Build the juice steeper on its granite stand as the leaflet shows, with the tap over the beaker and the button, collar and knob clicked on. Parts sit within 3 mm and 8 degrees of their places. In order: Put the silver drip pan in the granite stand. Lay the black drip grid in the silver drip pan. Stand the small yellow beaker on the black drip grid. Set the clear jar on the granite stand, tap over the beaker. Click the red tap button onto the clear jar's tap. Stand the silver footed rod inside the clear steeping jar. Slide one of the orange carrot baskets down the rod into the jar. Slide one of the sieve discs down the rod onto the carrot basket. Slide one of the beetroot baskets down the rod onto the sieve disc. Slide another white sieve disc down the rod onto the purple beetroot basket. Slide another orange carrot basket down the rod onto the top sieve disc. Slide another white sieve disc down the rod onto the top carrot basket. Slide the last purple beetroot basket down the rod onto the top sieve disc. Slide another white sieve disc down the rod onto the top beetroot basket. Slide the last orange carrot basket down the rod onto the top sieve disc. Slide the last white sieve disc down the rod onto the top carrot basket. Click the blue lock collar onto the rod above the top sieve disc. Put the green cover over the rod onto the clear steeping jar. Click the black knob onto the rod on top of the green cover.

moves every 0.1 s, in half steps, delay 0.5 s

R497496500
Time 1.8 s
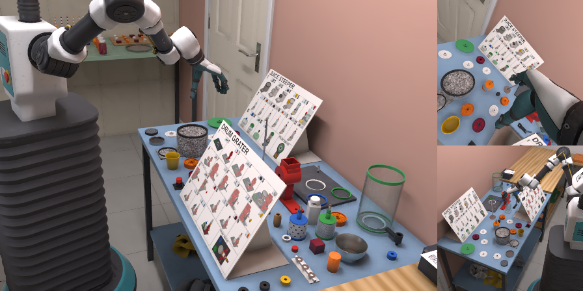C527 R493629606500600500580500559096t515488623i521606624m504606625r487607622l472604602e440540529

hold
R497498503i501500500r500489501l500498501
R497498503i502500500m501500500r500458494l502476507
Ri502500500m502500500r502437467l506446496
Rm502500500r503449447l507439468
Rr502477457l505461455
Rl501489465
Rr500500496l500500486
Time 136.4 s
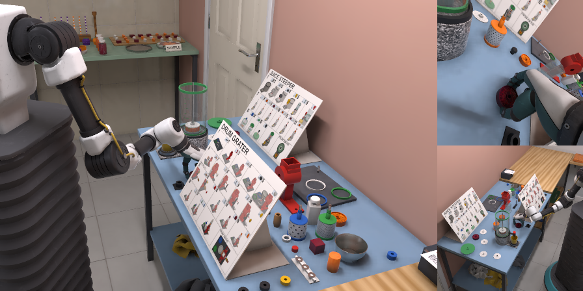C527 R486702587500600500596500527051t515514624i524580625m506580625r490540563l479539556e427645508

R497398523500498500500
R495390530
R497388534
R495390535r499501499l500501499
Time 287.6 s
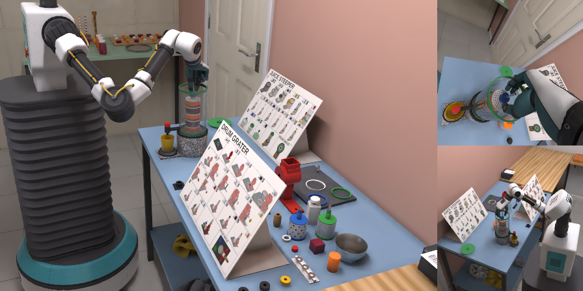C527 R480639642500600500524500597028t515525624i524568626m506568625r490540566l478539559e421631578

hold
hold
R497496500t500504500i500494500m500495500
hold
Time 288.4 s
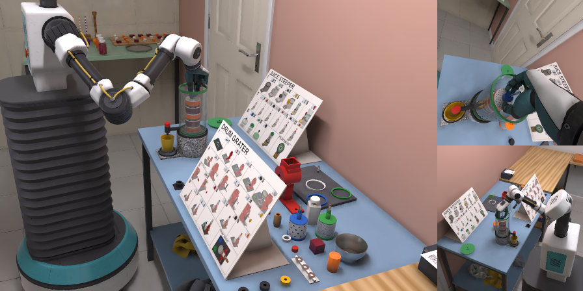C527 R480643642500600500524500597028t515525624i524568626m506568625r490540566l478539559e419633578

Rm500499499
R499494501t500501500r500500498
R499492504
R499490504
R497488503
hold
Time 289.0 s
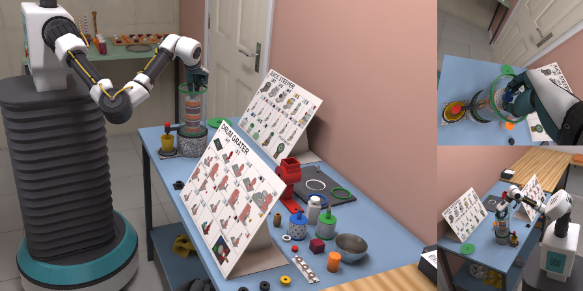C527 R480643642500600500524500597021t515528624i524564626m506564626r490540566l478539559e419633577

hold
hold
hold
hold
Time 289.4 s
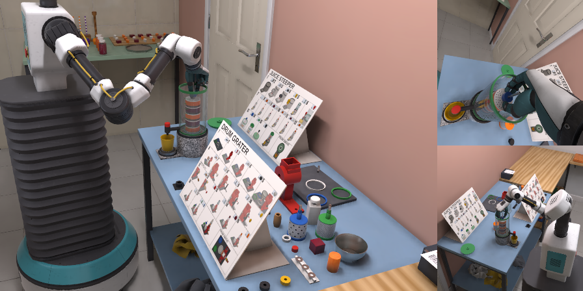C527 R480643642500600500524500597021t515527624i524564626m506564625r490540564l479539558e419633578

R499494501
hold
R497494503
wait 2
R497496500i500499500
Rt500501500
R499498501t500499500i500501500m500501500
Rt500497500i500503500m500503500
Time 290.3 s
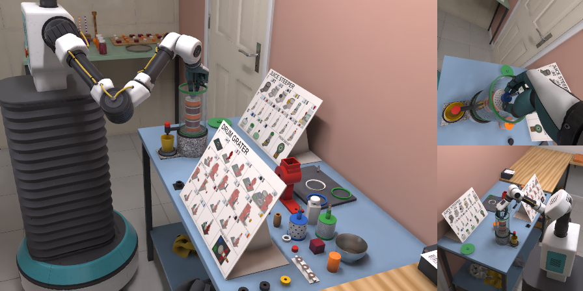C527 R480642642500600500524500597021t515527624i524564626m506564625r490540564l479539558e420633578

Rt500497500
Rt500499500i500503500m500503500
Ri500502500r500500501l500500501
hold
Rr500500502
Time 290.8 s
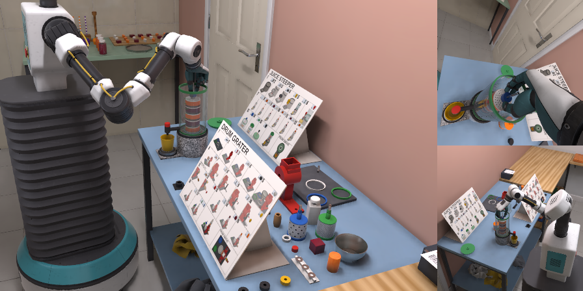C527 R480642642500600500524500597022t515527624i524564626m506564625r490540564l479539558e420633578

hold
R496496501
R496484501
R499472501
R499458501
R497452503
R497454503
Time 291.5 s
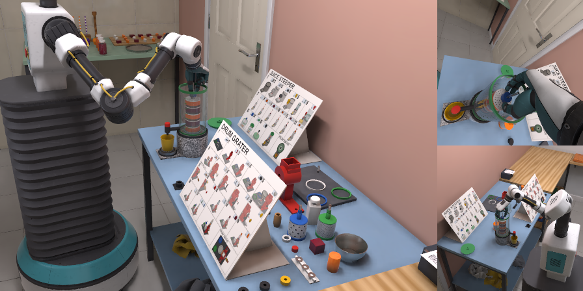C527 R480642642500600500524500597028t515525624i524568626m506568625r490540566l479539559e420633578

R499466501
R497480500
hold
hold
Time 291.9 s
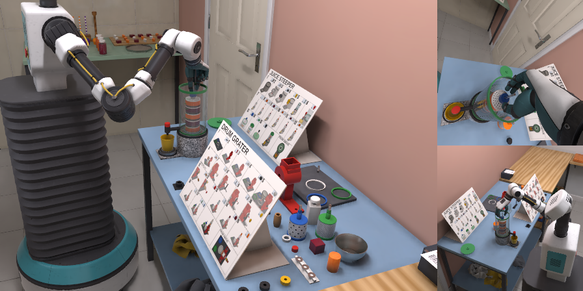C527 R480637642500600500524500597028t515525624i524568626m506568625r490540566l479539559e421631579

hold
Rt500499500i499502500
Rt500492502i498510502m499492495
Rt500479502i496523502m499482480
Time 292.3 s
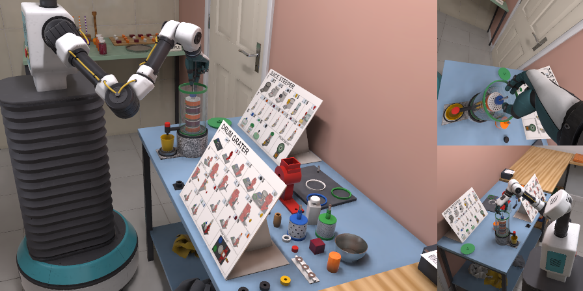C527 R480631642500600500524500597028t515525624i524568626m506568625r490540566l479539559e424629580

Rt500469500i494531499m500479465
Rt501471497i495526496m501485459
Ri495515496m501495474
Rm501498489
Rm500499494
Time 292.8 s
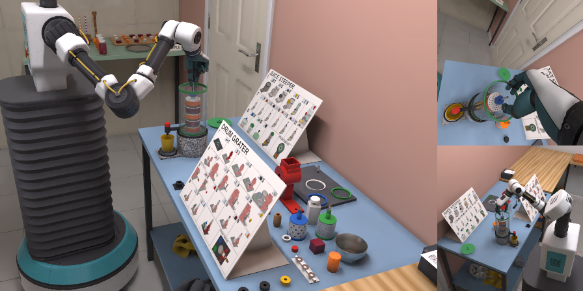C527 R479631642500600500524500597033t514521625i523575627m505563622r490540566l479539559e424629580

hold
R503488503t500510501i500490501m500500497
R510472502t500511502i500488502
R531466506t500513501i500486500
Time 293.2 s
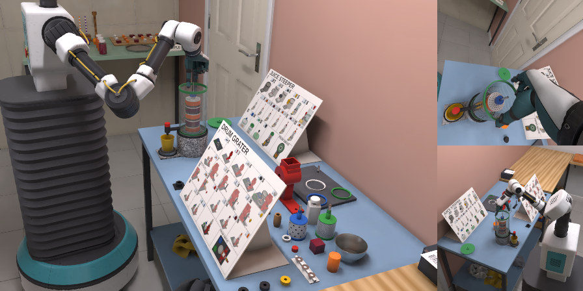C527 R479631642500600500524500597070t515489623i516604624m506544579r490540566l479539559e424629580

R563476514500502500500t500511495i500487490
R584494533500508500500t500510492i500487486
R592508553500514500500t500511485i501489485
R585518571499520499500t500510486i501490491
